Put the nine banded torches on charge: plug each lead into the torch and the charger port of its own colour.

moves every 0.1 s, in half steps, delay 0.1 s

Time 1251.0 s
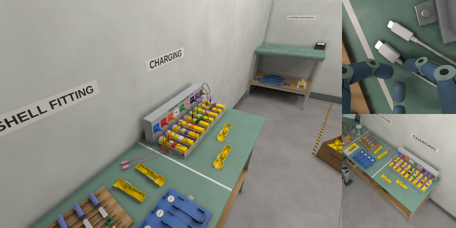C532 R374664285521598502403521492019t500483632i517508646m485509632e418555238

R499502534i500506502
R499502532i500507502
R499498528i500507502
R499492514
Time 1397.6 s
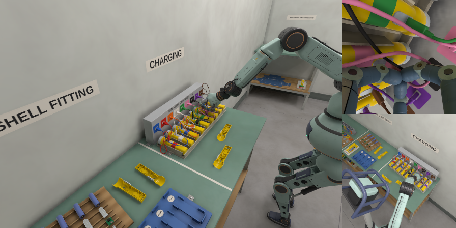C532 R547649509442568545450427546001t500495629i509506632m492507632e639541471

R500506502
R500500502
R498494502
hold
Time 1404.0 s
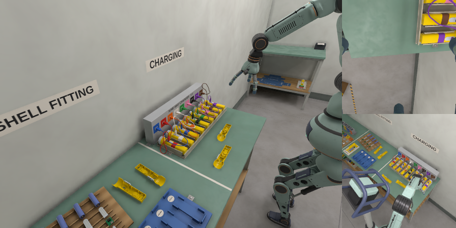C532 R611607499496600504466495594142t500418646i571541647m428541647e684503467

R581480534467522487500
R573482531473518489500
R562488526481514492500
R550492519486510495500
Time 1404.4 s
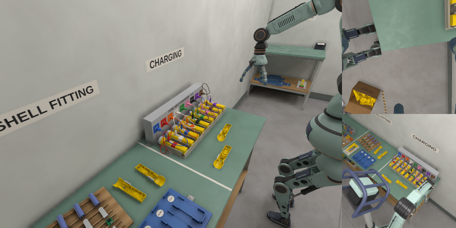C532 R628603505502598481481519596142t500418646i571541647m428541647e689502470

R535494513490508495500
R523494510494504497500
hold
R504500500500500498500
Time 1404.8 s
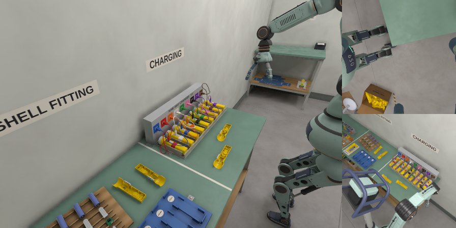C532 R635602508503597474486526596142t500418646i571541647m428541647e690502471

hold
hold
hold
hold
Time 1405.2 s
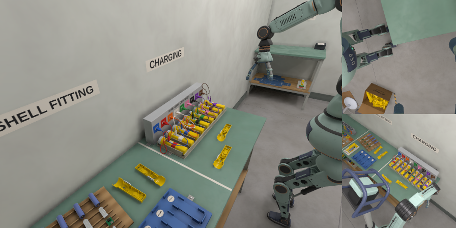C532 R636602508504597474486526596142t500418646i571541647m428541647e690502471

hold
hold
hold
hold
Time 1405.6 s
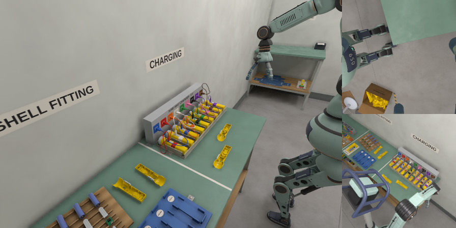C532 R636602508504597474486526596142t500418646i571541647m428541647e690502471

hold
hold
hold
hold
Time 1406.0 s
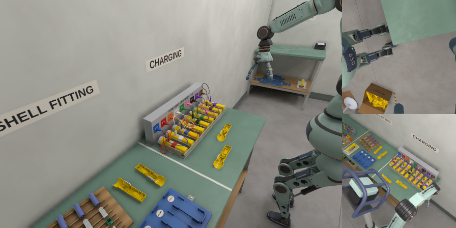C532 R636602508504597474486526596142t500418646i571541647m428541647e690502471

done
